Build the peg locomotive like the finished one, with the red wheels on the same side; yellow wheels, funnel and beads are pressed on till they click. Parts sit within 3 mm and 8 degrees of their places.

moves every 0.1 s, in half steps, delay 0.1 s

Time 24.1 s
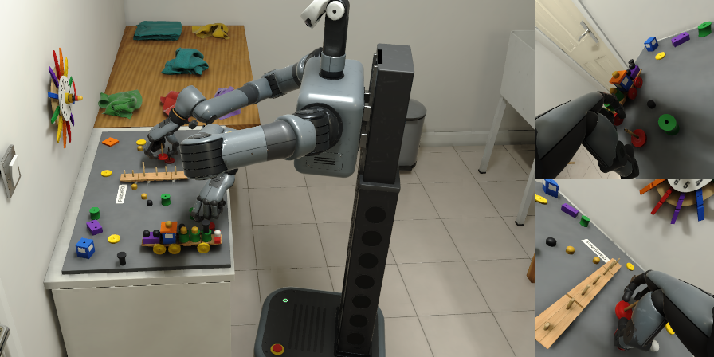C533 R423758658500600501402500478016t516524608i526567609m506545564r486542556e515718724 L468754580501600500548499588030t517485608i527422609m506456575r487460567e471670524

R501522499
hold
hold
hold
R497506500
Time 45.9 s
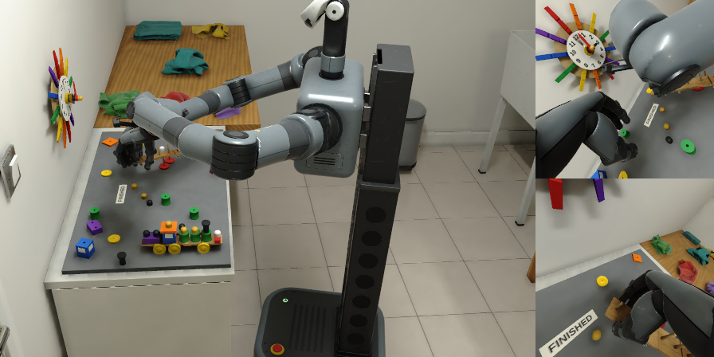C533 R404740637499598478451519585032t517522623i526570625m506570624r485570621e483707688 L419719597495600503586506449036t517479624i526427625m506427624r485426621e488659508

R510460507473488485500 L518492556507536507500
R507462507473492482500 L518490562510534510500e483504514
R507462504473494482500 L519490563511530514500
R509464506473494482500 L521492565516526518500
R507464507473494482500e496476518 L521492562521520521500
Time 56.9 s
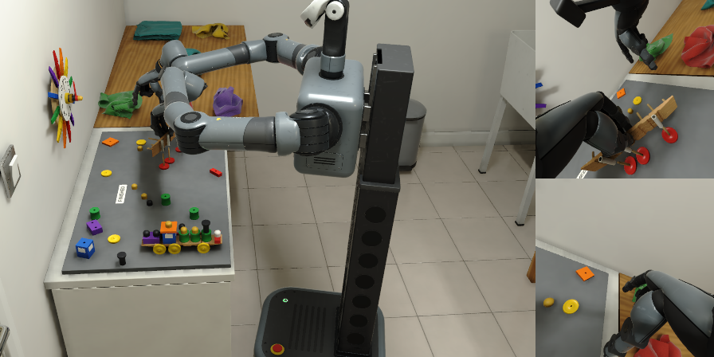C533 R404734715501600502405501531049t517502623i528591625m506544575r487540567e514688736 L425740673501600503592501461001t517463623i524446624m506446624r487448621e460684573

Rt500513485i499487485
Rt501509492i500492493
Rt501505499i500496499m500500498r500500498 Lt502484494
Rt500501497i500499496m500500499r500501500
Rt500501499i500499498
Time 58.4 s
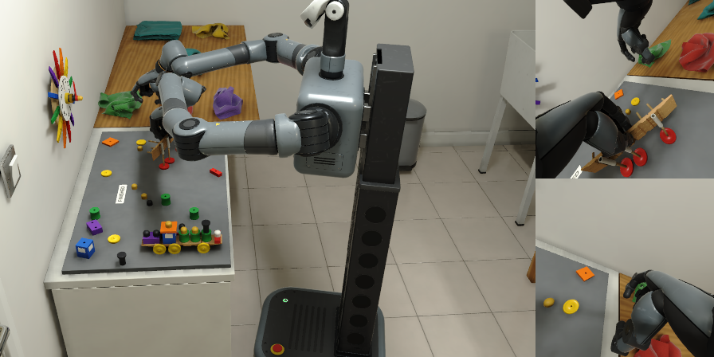C533 R404734716501600502405501531028t517516608i527577609m506544575r487540567e514688736 L425742673502600508592501460000t517463623i524445624m506446624r487448620e460686571

L500504500r500504498
L503506500t501480492i499512495r500503498
L501506501499500501500m500504498
L501506501497500503500t502479491
L501504501496500501500m500505498
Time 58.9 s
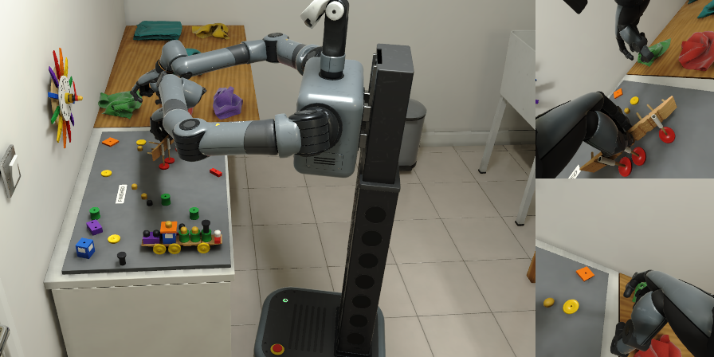C533 R404734716501600502405501531028t517516608i527577609m506544575r487540567e514688736 L425743673501600507592502460000t517463623i524445624m506446624r487447620e460686571

L501506501496500501500t502478491i499513495
L501506501496500501500
L500502500
hold
hold
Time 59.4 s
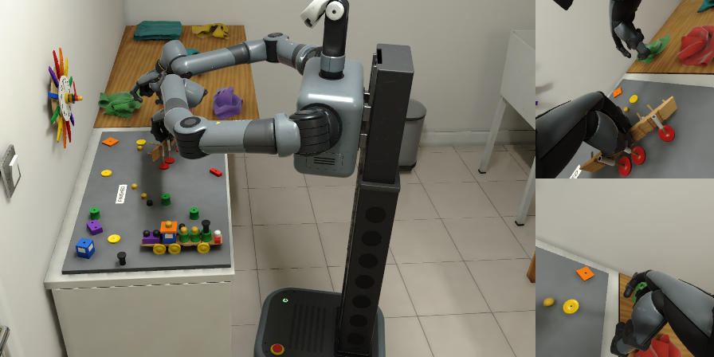C533 R404734716501600502405501531028t517516608i527577609m506544575r487540567e514688736 L425744674500600504592501460000t517462623i524446625m506446624r487447620e460686573

hold
hold
L500510500
L500522500
L500526500
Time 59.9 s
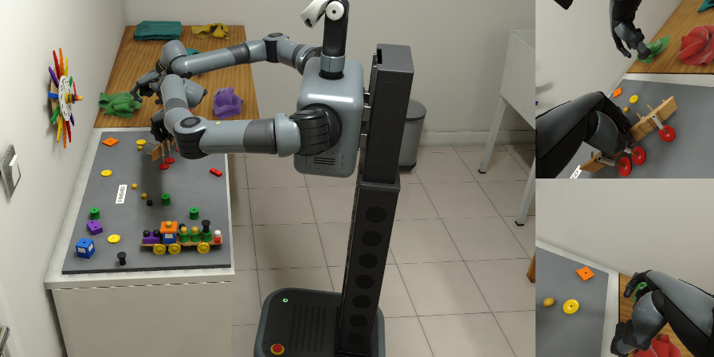C533 R404734716501600502405501531028t517516608i527577609m506544575r487540567e514688736 L425746673500600504592501460000t517462623i524446625m506446624r487447620e460687573

L501526501
L501522501e504520501
L501520499e503516500
L500516497
L500510500
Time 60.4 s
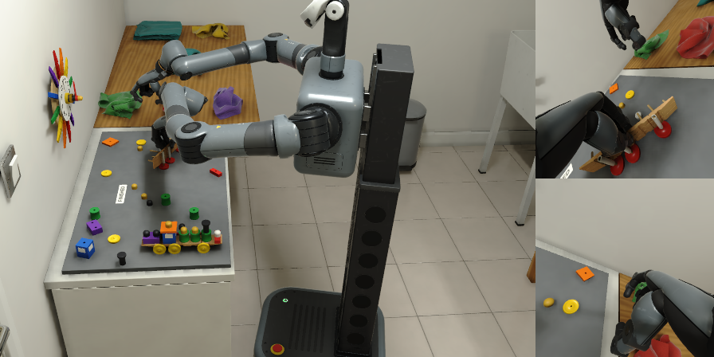C533 R404735716501600502405501531028t517516608i527577609m506544575r487540567e514688736 L425752673500600504592501460000t517462623i524446625m506446624r487447620e461690574

L500506500
hold
hold
hold
Lt501481493i499511495r500503499
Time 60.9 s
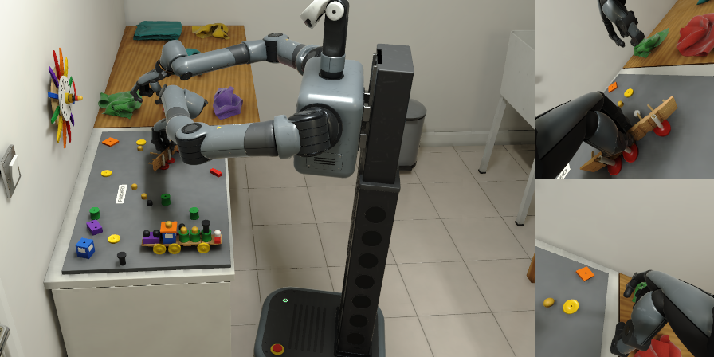C533 R404734716501600502405501531028t517516608i527577609m506544575r487540567e514688736 L425753673500600504592501460000t517462623i524446625m506446624r487447620e461691574

Lt500492497i500505498m500502499r500501499
Lt500501500i500499500m500499500r500499500
Lr500499500
Lt500501500i500498500m500498500r500498500
Lt500501500i500498500m500498500r500498500
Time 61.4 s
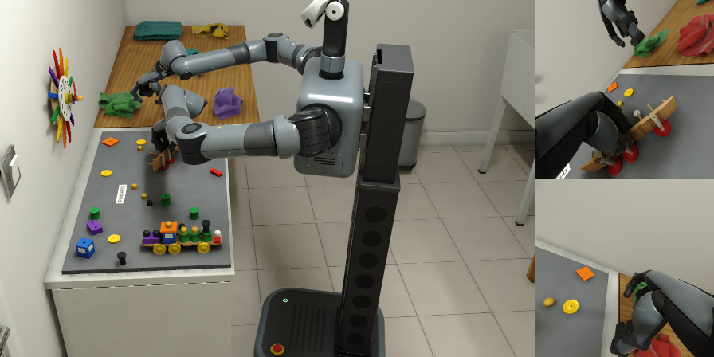C533 R404734716501600502405501531028t517516608i527577609m506544575r487540567e514688736 L425753673500600504592501460004t517465623i524444625m506444624r487446620e461691574

Lt500504500i500495500m500495500r500495500
Lt500511500i501490500m500490500r499489501
Lt500509500m500491500r499490501
Lt500505500r499493501
Lm500497500
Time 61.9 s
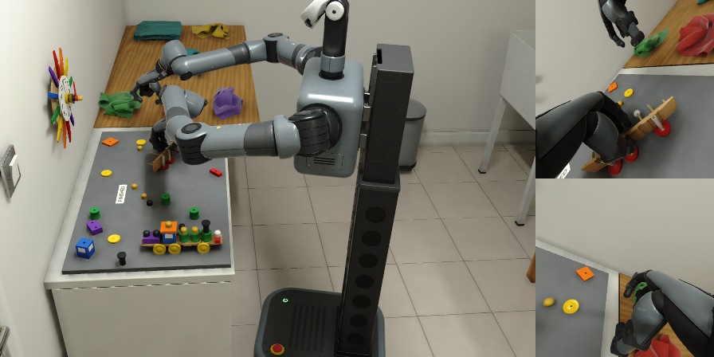C533 R404734716501600502405501531028t517516608i527577609m506544575r487540567e514688736 L425753673500600504592501460025t517474623i525433625m506433624r486434621e461691574

hold
L500498500r500499500
L501480499
L500458494
R494506483500502500500 L494442472500498500500
R485512461 L488438444500494500500
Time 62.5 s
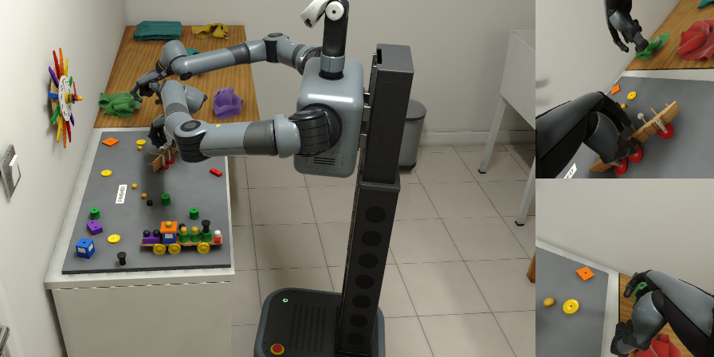C533 R403735713501600502405501532028t517516608i527577609m506544575r487540567e513689735 L425744670500600504592502461025t517474623i525433625m506433624r486433621e460687571

R477520435500504500500 L482456418499490499500
R469528417500506500500 L479480401499490499500e500492417
R465532407500506500500 L478494397499490499500
R465532407500506500500e446522450 L478496397497488500500
R465530407500506500500e446520444 L478496397497488500500
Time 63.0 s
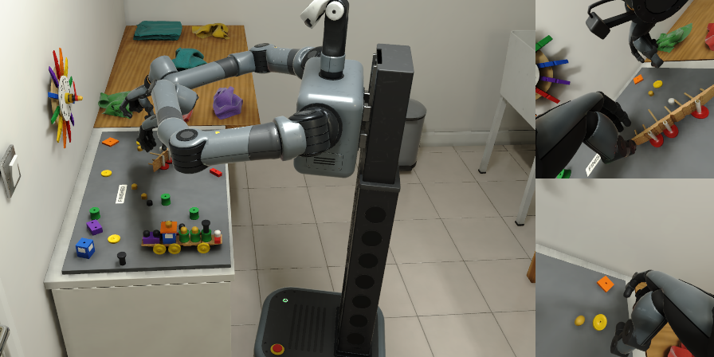C533 R394743690502600502407501537028t517516608i527577609m506544575r487540567e500695724 L419739642500600503596501471025t517474623i525433625m506433624r486433621e461683548

R466530408500506500500e448522438 L480496397499490499500
R466532406500504500500e451520433 L480496397499490499500
R466532406501504501500e451516427 L478496397499488499500
R465532407500506503500e454514421 L478496397499488499500
R466532408499506501500 L478496397499490499500
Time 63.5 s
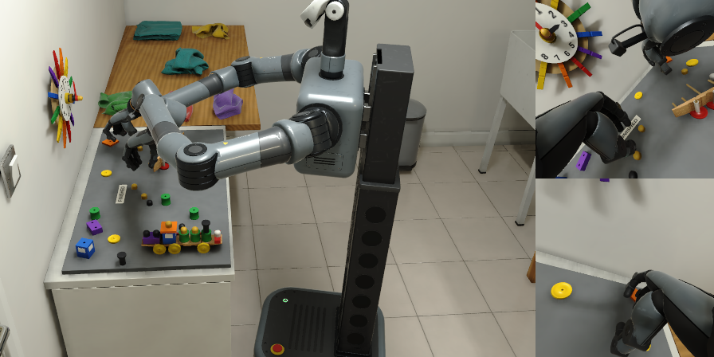C533 R386751667501600502409500541028t517516608i527577609m506544575r487540567e486700705 L414738617500600502598500480025t517474623i525433625m506433624r486433621e469680527

R468530410500506500500 L478494397499490499500
R469528414500506500500 L479496396497488500500
R475522434 L480496397497488500500
R482514455 L479494398499488499500
R491508477 L479494401499490499500
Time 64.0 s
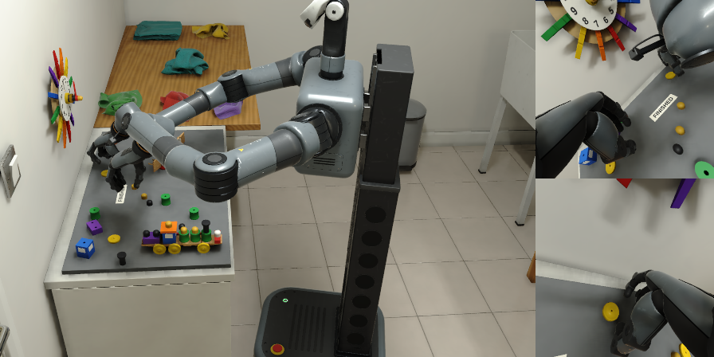C533 R379757646502600502410500544028t517516608i527577609m506544575r487540567e479702682 L408737585501600501600500492025t517474623i525433625m506433624r486433621e482675511

L478494400500490500500
L478496397500488500500
R500500500500502500500 L479496396499488499500
L479496401499490499500
L480496405499490501500
